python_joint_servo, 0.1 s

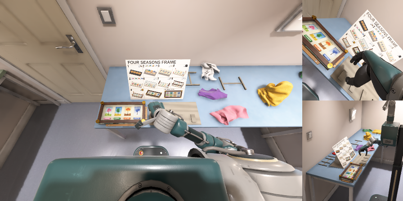R joints 9 31 -55 141 -2 -93 48, 323 -13 934, 1 0 -100, 97 26 1, 50, tips 15 14 124, 24 79 125, 6 79 125, -10 40 66, -21 39 59. Torso joints 794. Base. Head 0 62. Camera 116 -3 1496, 47 0 -88, 0 -100 0
arm.servo_j([0.156, 0.547, -0.958, 2.464, -0.034, -1.620, 0.830])
arm.gripper.move(0.050)
arm.move_thumb(0.015, 0.014, 0.124)
arm.move_index(0.024, 0.079, 0.125)
arm.move_middle(0.006, 0.079, 0.125)
arm.move_ring(-0.010, 0.040, 0.066)
arm.move_little(-0.021, 0.039, 0.059)
torso.move(0.794)
base.move(0.000, 0.000, 0.000)
head.move(0.001, 1.081)

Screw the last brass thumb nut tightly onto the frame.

finish()
